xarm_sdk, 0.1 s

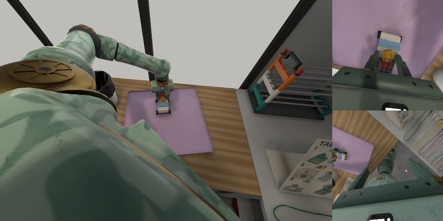R 391 -130 521, 0 0 -100, 0 -100 0, 110. L 391 410 122, -1 0 -100, -79 61 0, 48. Base. Head 47 56. Camera 88 52 685, 38 41 -83, 73 -68 0
right.set_servo_cartesian([390.7, -130.2, 521.2, 179.9, 0.3, 0.0])
right.set_gripper_position(850)
left.set_servo_cartesian([390.6, 409.7, 121.8, 179.8, -0.5, -127.4])
left.set_gripper_position(368)
base.move(0.0, 0.0, 0.0)
head.move(47.3, 56.2)

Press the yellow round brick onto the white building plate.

right.set_servo_cartesian([390.7, -130.4, 521.2, 179.9, 0.3, 0.0])
left.set_servo_cartesian([391.0, 409.8, 123.3, 179.7, -0.5, -127.4])
left.set_gripper_position(678)
base.move(0.1, -0.1, 0.0)
head.move(47.4, 56.2)
